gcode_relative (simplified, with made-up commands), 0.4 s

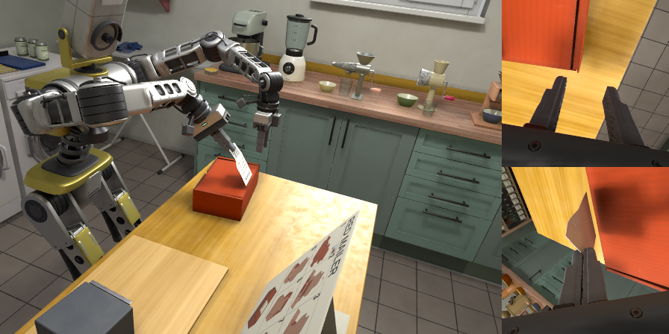R 485 7 181, 65 20 -73, -74 -4 -67, 0. L 544 161 137, 0 -5 -100, 4 100 -5, 40. Base. Camera 773 -940 648, -20 86 -47, 96 28 10

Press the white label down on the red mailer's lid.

T1 G91 G1 X-14.2 Y2.5 Z-19.7 A-0.5 B-0.1 C0.5 S0.0
T2 G91 G1 X-1.0 Y-10.6 Z-1.8 A0.2 B0.2 C0.5 S40.3
